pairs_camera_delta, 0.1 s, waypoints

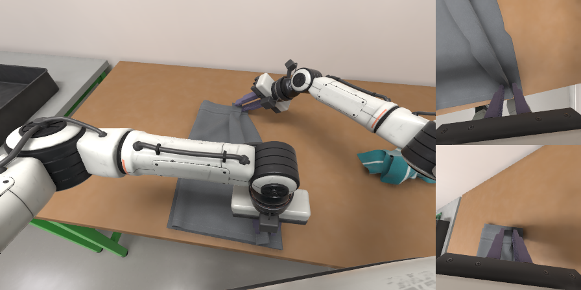R 87 -145 741, -56 9 82, 73 51 45, 23. L 111 196 473, 14 63 76, 98 4 -21, 23. Base. Head -9 52. Camera 1325, 0 -62 -78

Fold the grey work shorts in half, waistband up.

R: position x=+20 y=+4 z=-3 rotation rx=+0.0 ry=+0.0 rz=+0.3 | L: position x=+20 y=+4 z=-3 rotation rx=+0.0 ry=-0.3 rz=-0.4 | base forward=+0 left=+0 turn_left=+0.0 | head pan=-0.3 tilt=-0.1
